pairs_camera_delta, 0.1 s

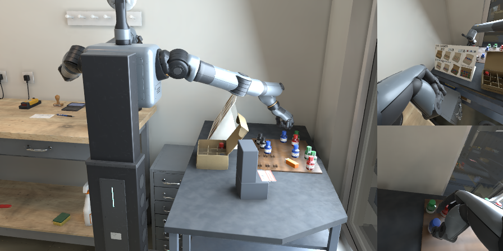R 524 7 1891, 11 78 61, 84 26 -48, 20, tips 16 21 123, 26 72 125, 6 43 75, -13 41 66. L -189 -283 1810, 14 99 4, -74 13 -66, 0, tips 24 -44 80, 23 -47 124, 6 -44 75, -13 -40 67. Base. Camera 723, 0 -94 -33

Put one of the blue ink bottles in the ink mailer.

R: position x=-1 y=+16 z=+5 rotation rx=-0.2 ry=+0.1 rz=-0.4 grip=+1 thumb thumb_x=+0 thumb_y=+0 thumb_z=+0 index index_x=+0 index_y=+0 index_z=+0 middle middle_x=+0 middle_y=+0 middle_z=+0 ring ring_x=+0 ring_y=+0 ring_z=-1 | L: position x=+0 y=+0 z=+0 thumb thumb_x=+0 thumb_y=+0 thumb_z=+0 index index_x=+0 index_y=+0 index_z=+0 middle middle_x=+0 middle_y=+0 middle_z=+0 ring ring_x=+0 ring_y=+0 ring_z=+0 | base forward=+0 left=+0 turn_left=+0.0
